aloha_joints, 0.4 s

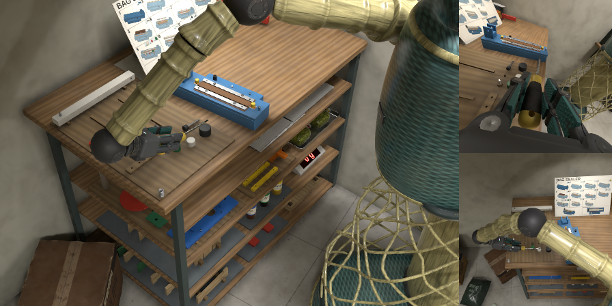R joints 114 -16 13 67 -28 -103 -17, 745 -62 161, -57 -65 -50, -75 66 0, 30. Torso joints 690. Base. Camera 601 1131 1276, -1 -71 -70, -100 1 0
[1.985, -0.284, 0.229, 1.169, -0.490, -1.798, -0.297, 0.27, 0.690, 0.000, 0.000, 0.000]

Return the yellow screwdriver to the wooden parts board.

[1.992, -0.283, 0.231, 1.174, -0.490, -1.801, -0.298, 0.00, 0.647, 0.000, 0.000, 0.000]
